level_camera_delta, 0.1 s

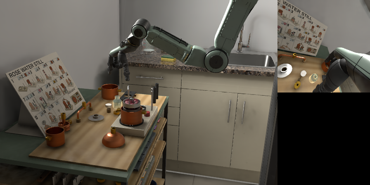R -94 451 1534, -3 100 2, -70 -3 71, 71, tips 19 -5 149, 19 118 150, 8 52 89, -13 48 79. Base. Camera 1504, 0 33 94, 100 -1 0

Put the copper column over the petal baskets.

R485509548501508500503t500498500i500501500m500500499r500500500
